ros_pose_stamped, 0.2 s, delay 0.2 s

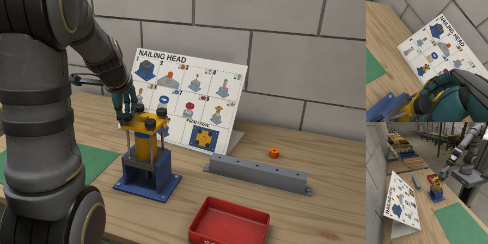R 460 144 222, -1 0 -100, 99 11 -1, 31, tips 13 18 104, 20 61 106, 6 61 105. Base. Camera -174 -268 605, 82 33 -47, 38 -92 0
pose: {position: {x: 0.4603, y: 0.1440, z: 0.2220}, orientation: {x: -0.666, y: -0.746, z: 0.004, w: 0.005}}
gripper: {position: 0.0308}
thumb: {thumb_x: 0.0129, thumb_y: 0.0175, thumb_z: 0.1042}
index: {index_x: 0.0199, index_y: 0.0610, index_z: 0.1055}
middle: {middle_x: 0.0058, middle_y: 0.0609, middle_z: 0.1053}
base: {forward: 0.0000, left: 0.0000, turn_left: 0.000}

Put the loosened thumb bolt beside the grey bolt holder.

pose: {position: {x: 0.4624, y: 0.1432, z: 0.2233}, orientation: {x: -0.908, y: -0.419, z: 0.000, w: 0.003}}
gripper: {position: 0.0311}
thumb: {thumb_x: 0.0130, thumb_y: 0.0180, thumb_z: 0.1042}
index: {index_x: 0.0202, index_y: 0.0609, index_z: 0.1055}
middle: {middle_x: 0.0058, middle_y: 0.0610, middle_z: 0.1053}
